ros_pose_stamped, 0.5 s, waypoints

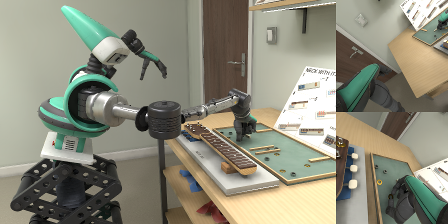R 646 -222 7, 0 0 -100, 65 76 0, 4, tips 18 32 107, 18 59 108, 7 43 69, -10 40 62, -21 39 55. L 403 230 224, 0 0 -100, -100 0 0, 96, tips 15 12 123, 21 -106 124, 4 -106 125, -13 -107 122, -28 -104 102. Base. Camera 88 -1277 432, 24 94 -25, 97 -26 -5
right_pose: {position: {x: 0.6457, y: -0.2215, z: 0.0068}, orientation: {x: 0.344, y: 0.939, z: 0.000, w: 0.002}}
right_gripper: {position: 0.0039}
right_thumb: {thumb_x: 0.0180, thumb_y: 0.0325, thumb_z: 0.1065}
right_index: {index_x: 0.0184, index_y: 0.0595, index_z: 0.1080}
right_middle: {middle_x: 0.0065, middle_y: 0.0434, middle_z: 0.0694}
right_ring: {ring_x: -0.0099, ring_y: 0.0401, ring_z: 0.0616}
right_little: {little_x: -0.0208, little_y: 0.0392, little_z: 0.0553}
left_pose: {position: {x: 0.4033, y: 0.2302, z: 0.2238}, orientation: {x: -0.708, y: 0.706, z: 0.001, w: 0.001}}
left_gripper: {position: 0.0960}
left_thumb: {thumb_x: 0.0151, thumb_y: 0.0120, thumb_z: 0.1231}
left_index: {index_x: 0.0211, index_y: -0.1057, index_z: 0.1242}
left_middle: {middle_x: 0.0040, middle_y: -0.1062, middle_z: 0.1253}
left_ring: {ring_x: -0.0125, ring_y: -0.1069, ring_z: 0.1215}
left_little: {little_x: -0.0281, little_y: -0.1044, little_z: 0.1022}
base: {forward: 0.0000, left: 0.0000, turn_left: 0.000}

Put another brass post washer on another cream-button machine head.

right_pose: {position: {x: 0.6291, y: -0.2101, z: 0.0651}, orientation: {x: 0.360, y: 0.933, z: 0.000, w: 0.002}}
right_gripper: {position: 0.0000}
right_thumb: {thumb_x: 0.0177, thumb_y: 0.0362, thumb_z: 0.1044}
right_index: {index_x: 0.0192, index_y: 0.0551, index_z: 0.1058}
right_middle: {middle_x: 0.0065, middle_y: 0.0444, middle_z: 0.0648}
right_ring: {ring_x: -0.0099, ring_y: 0.0401, ring_z: 0.0586}
right_little: {little_x: -0.0208, little_y: 0.0402, little_z: 0.0533}
left_pose: {position: {x: 0.4031, y: 0.2302, z: 0.2242}, orientation: {x: -0.708, y: 0.706, z: 0.001, w: 0.001}}
base: {forward: 0.0001, left: 0.0000, turn_left: 0.000}
